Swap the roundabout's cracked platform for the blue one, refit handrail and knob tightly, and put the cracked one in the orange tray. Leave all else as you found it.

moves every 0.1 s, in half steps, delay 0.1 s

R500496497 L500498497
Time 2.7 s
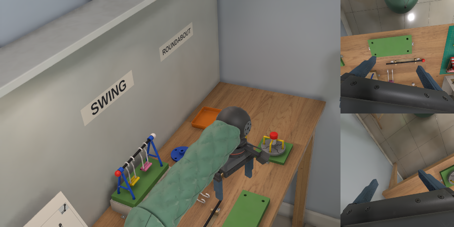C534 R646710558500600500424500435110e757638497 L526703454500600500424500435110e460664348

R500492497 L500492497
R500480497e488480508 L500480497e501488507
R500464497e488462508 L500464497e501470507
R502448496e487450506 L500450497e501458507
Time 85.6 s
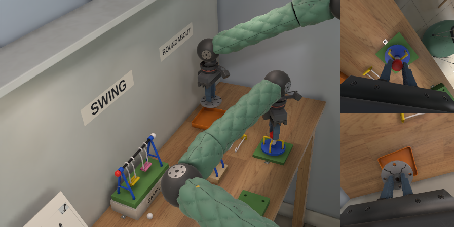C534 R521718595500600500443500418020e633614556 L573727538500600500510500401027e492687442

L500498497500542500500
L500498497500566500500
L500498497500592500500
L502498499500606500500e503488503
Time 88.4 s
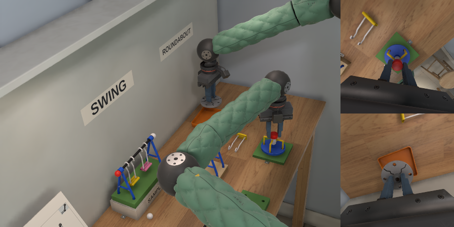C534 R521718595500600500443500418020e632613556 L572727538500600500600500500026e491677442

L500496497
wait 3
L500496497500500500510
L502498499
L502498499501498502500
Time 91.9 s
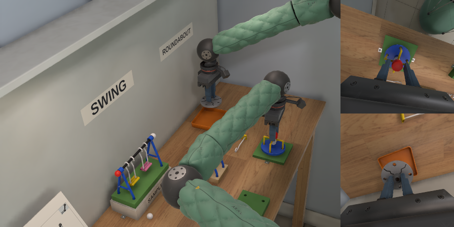C534 R521718595500600500443500418020e632613556 L573727538500600500466500406036e492687442

L502498496499440498500
L500498497500478500500
hold
L500496497
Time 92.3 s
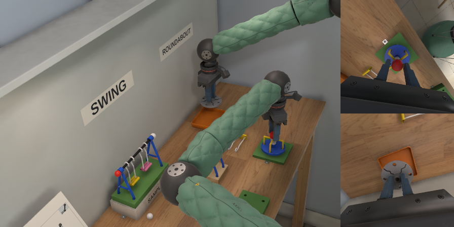C534 R521718595500600500443500418020e632613556 L573727538500600500512500401036e492686442

L500496497500500500480
hold
hold
hold
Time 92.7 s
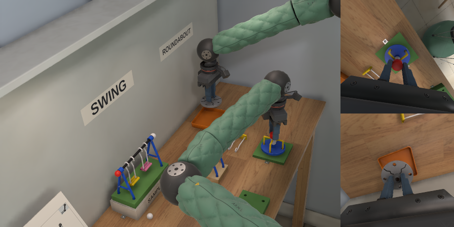C534 R521718595500600500443500418020e632612556 L572727538500600500512500401027e492686442

hold
L500498497500506500500
L500498497500518500500
L500498497500538500500
L500498497500562500500
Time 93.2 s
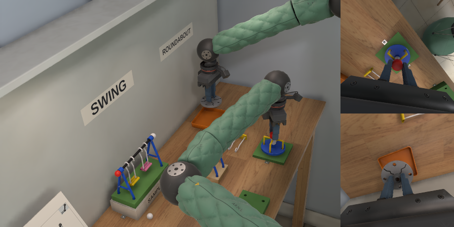C534 R521718595500600500443500418020e632612556 L572727538500600500503500400027e492685442

L500498497500588500500
L500498497500606500500e504490505
L500498497500614500500
L500498497500616500500
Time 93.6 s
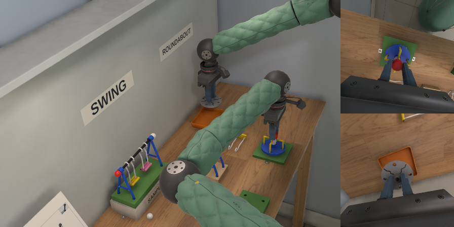C534 R521718595500600500443500418020e632613556 L572727538500600500443500418027e491684442

L500498497500616500500e504492505
L500498497500618500500
L500498497501614502500
L500498497501614502500
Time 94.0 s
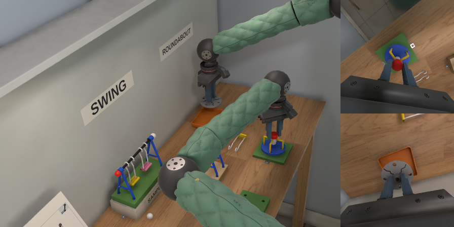C534 R521718595500600500443500418020e632613556 L572727538500600500401500486027e491681442

L500498497500616500500e507498505
L500498497500616500500
L500498497500616500500
L500498497500614500500e504494505
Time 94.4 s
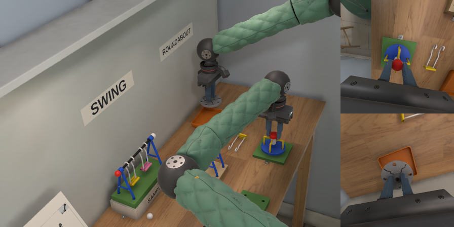C534 R521718595500600500443500418020e632612556 L573727538500600500423500563027e491679442

L500498497501616502500
L500498497501616502500
L500498497500616500500
L500498497500616500500e507500505
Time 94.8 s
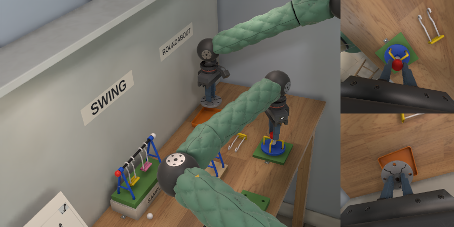C534 R521718595500600500443500418020e632613556 L573727538500600500493500600027e491678442

L500498497501618502500
L500498497501616502500
L500498497500616500500e507504505
Re484516503 L500498497500614500500
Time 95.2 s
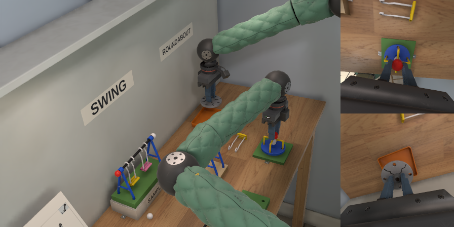C534 R521718595500600500443500418020e632612556 L573727538500600500569500573027e491676442

L500498497500616500500e505498503
Re487522503 L500498497500606500500
L500498497500566500500e505500503
Re487524503
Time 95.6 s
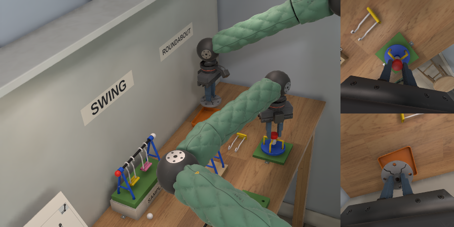C534 R521718595500600500443500418020e632611556 L572727538500600500600500505027e491675442

Le505502503
Re488526505
Le504502505
Re487524503
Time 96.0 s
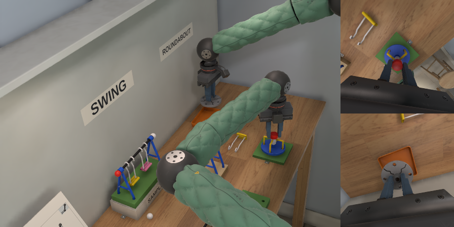C534 R521718595500600500443500418020e632611556 L572727538500600500600500500027e491675442

Le507506505
hold
hold
L500498497500500500500
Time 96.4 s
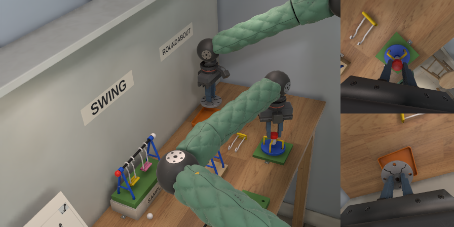C534 R521718595500600500443500418020e632612556 L572727538500600500600500500027e490675442

hold
hold
hold
L500496497500500500500
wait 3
L500496497500500500510
L500498497
L500498497501498502500
hold
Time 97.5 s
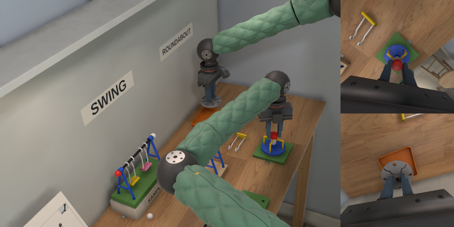C534 R521718595500600500443500418020e632612556 L572727538500600500600500500028e490675442

hold
L502496499500484500500
L502498499500460500500
L502498499500432500500
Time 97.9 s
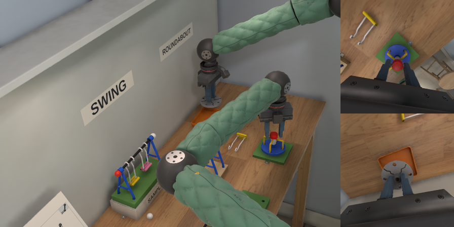C534 R521718595500600500443500418020e632612556 L572727538500600500600500504037e490675442

L500496497500408500500e508512506
L500496497500396500500
L500496497500392500500e507512505
L500498497500392500500
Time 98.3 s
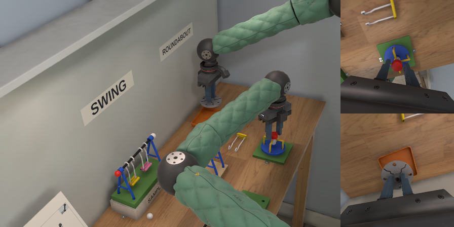C534 R521718595500600500443500418020e632612556 L572727538500600500581500559037e491677442

L500496497500394500500e507512505
L502496496500390500500
L500496497500390500500e508512506
L502498499500390500500
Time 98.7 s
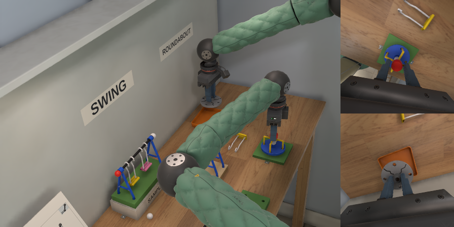C534 R521718595500600500443500418020e632612556 L572727538500600500517500599037e491678442

L502498499500392500500e507510505
L502496496500394500500
L500496497500392500500
L500496497500394500500
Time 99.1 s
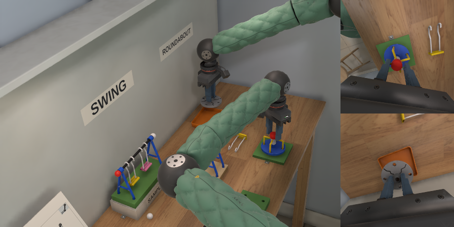C534 R521718595500600500443500418020e632612556 L572727538500600500443500582037e491679442

L500496497500394500500e505512503
L500496497500394500500
L500496497500392500500
L500496497500390500500
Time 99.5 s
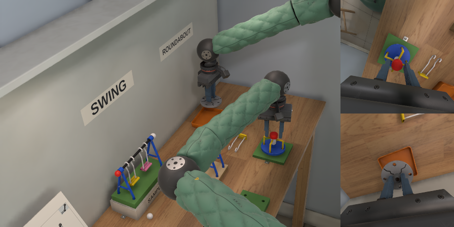C534 R521718595500600500443500418020e632612556 L572727538500600500402500520037e491681442

L502496496500392500500
L502498496500394500500e507512505
L502498499500392500500
L500496497500390500500
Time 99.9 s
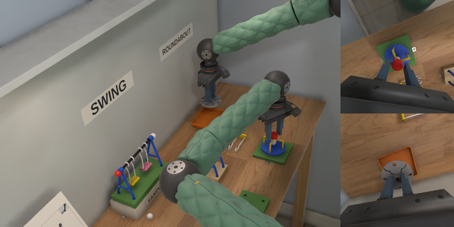C534 R521718595500600500443500418020e632612556 L572727538500600500415500447037e491684442

L500496497500392500500
L500496497500390500500
L502496499500392500500e508516503
L502498496500422500500
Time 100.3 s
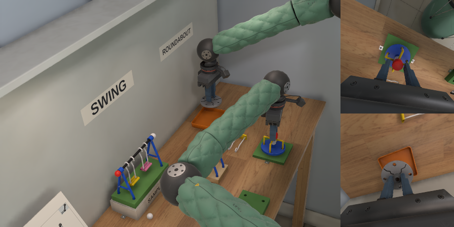C534 R521718595500600500443500418020e632613556 L572727538500600500476500403037e492687442

L500498497501466502500
hold
L500496497500498500500
hold
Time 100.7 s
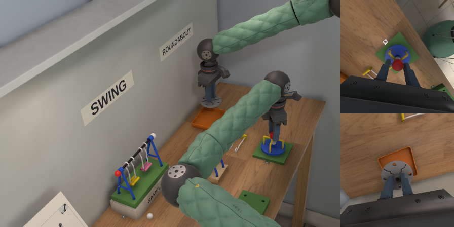C534 R521718595500600500443500418020e632612556 L572727538500600500511500401037e492687442

hold
L500496497500502500480
hold
hold
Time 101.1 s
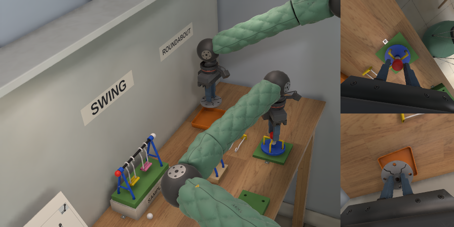C534 R521718595500600500443500418020e632612556 L572727538500600500511500401037e492687442

hold
hold
L502496499501504502500
L502498499501510502500
L502498499500528500500
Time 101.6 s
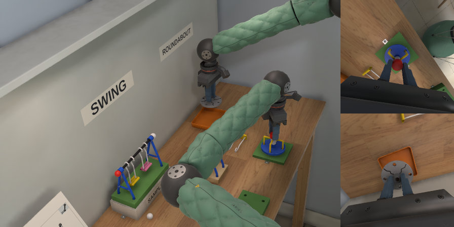C534 R521718595500600500443500418020e632612556 L572727538500600500510500401027e492687442

L502498499502552499500
L502498499502576499500
L502498499500594500500
L502498499500604500500e504486505
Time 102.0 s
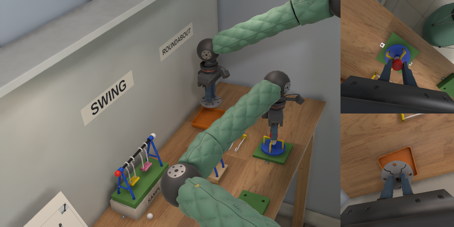C534 R521718595500600500443500418020e632612556 L572727538500600500478500403027e492687442

L502498499500606500500
L502498499500608500500
L502498499500608500500
L500498497500606500500e501492502
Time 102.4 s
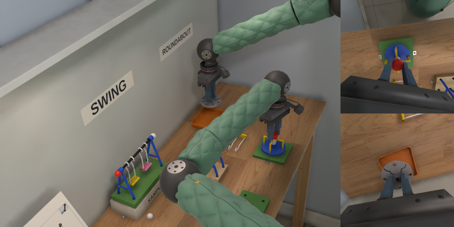C534 R521718595500600500443500418020e632612556 L572727538500600500417500444027e492683442

L500498497500606500500
L500498497501608502500
L500498497501606502500
L500498497500604500500e504494505
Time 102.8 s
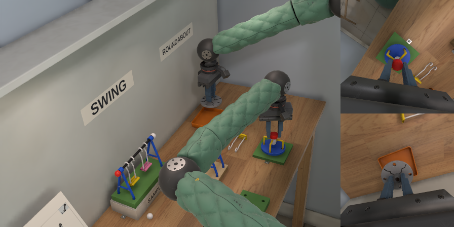C534 R521718595500600500443500418020e632612556 L573727538500600500401500517027e491681442

L500498497500608500500
L500498497501606502500
L500498497501606502500
L500498497500606500500e507498505
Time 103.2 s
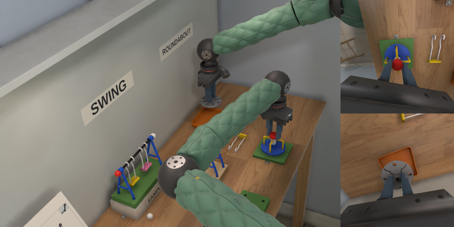C534 R521718595500600500443500418020e632613556 L573727538500600500439500579027e491679442

L499498498500606500500
L499498498501606502500
L499498498501604502500e504498505
Re484516503 L499498498500608500500
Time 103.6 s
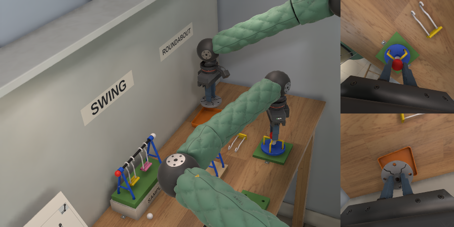C534 R521718595500600500443500418020e632612556 L573727538500600500509500600027e491678442

L499498498500606500500
L499498498503598500500
L500498500503588500500
L500498500500570500500
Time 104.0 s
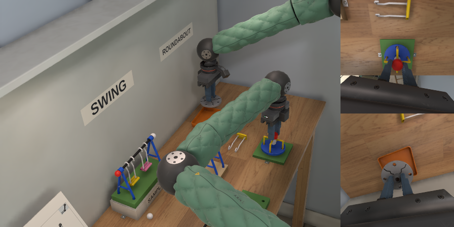C534 R521718595500600500443500418020e632612556 L573727537500600500574500567027e491676442

L500498500500560500500
L500498500503548500500
L500498500503540500500
L500498500501534502500
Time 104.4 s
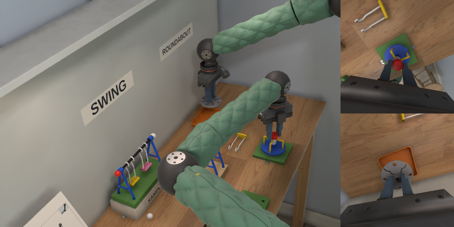C534 R521718595500600500443500418020e632612556 L573727537500600500596500529027e491676442

L500498500500528500500
L502498499500520500500e507500505
Re484514506
hold
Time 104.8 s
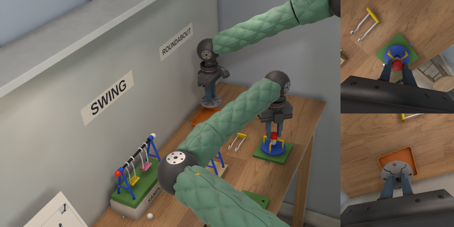C534 R521718595500600500443500418020e632612556 L572727538500600500600500510027e491676442

hold
hold
hold
L502498496500506500500
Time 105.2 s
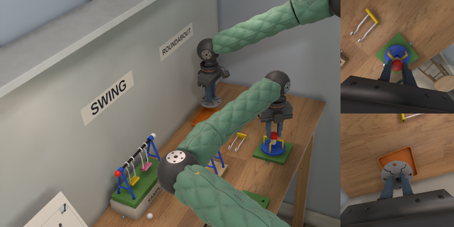C534 R521718595500600500443500418020e632612556 L572727538500600500600500509027e491676442

L502498496500514500500
L500498497500536500500
L500498497502552499500
L500498497502546499500
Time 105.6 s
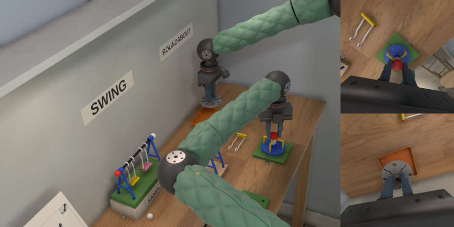C534 R521718595500600500443500418020e632612556 L572727538500600500600500493027e491676442

L500498497501532502500
L500498497501528502500e508500506
Re483516504 L500498497500530500500
L500496497500530500500e505502503
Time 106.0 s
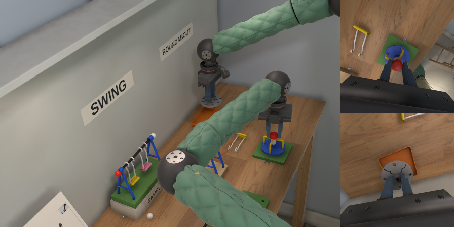C534 R521718595500600500443500418020e632612556 L573727538500600500595500469027e491675442

Re487522503 L500496497500528500500
L500496497500516500500e504500505
Re485526505
Le508504506
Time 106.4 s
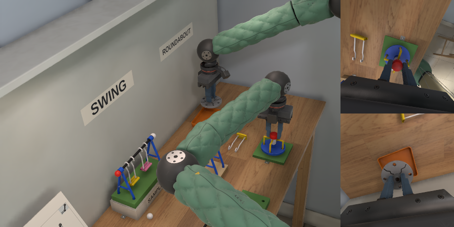C534 R521719595500600500443500418020e632613556 L573727538500600500589500455026e491675442

hold
hold
L500496497500500500510
hold
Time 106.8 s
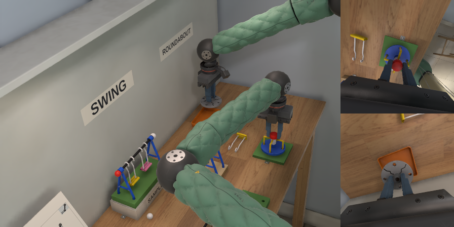C534 R521719595500600500443500418020e632611556 L573727538500600500589500455026e491675442

hold
hold
L500496497500496500500
L500496497500476500500
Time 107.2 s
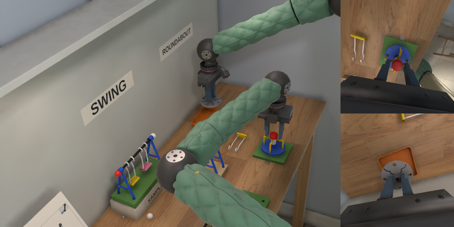C534 R521718595500600500443500418020e632611556 L572727538500600500589500455036e491675442

L500498497500452500500
L500498497500422500500
L500496497500400500500e508512506
L500496497500390500500
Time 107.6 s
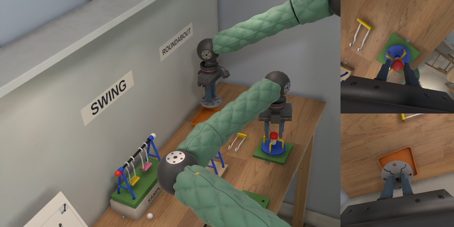C534 R521718595500600500443500418020e632611556 L572727538500600500600500494036e491676442

L500496497500388500500
L500498497500388500500e507512505
L503496497500388500500
L503496497500388500500
